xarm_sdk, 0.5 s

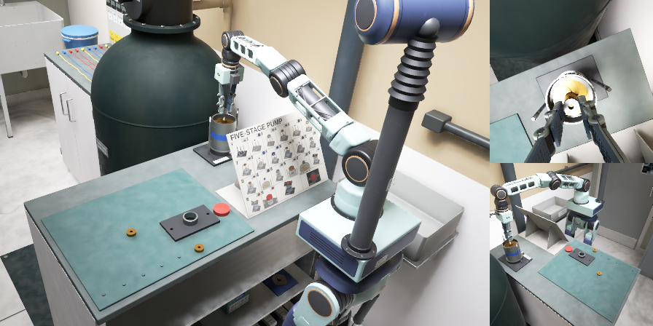R 743 -80 211, 8 -1 -100, -11 -99 0, 26. Base. Camera -464 911 974, 61 -57 -55, -64 -76 8
arm.set_servo_cartesian([742.8, -79.7, 211.1, -179.9, -4.5, -6.6])
arm.set_gripper_position(158)
base.move(0.0, 0.0, 0.0)

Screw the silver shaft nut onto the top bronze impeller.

arm.set_servo_cartesian([742.8, -79.8, 189.1, -180.1, -4.7, -6.6])
arm.set_gripper_position(94)
base.move(-0.1, 0.1, 0.0)
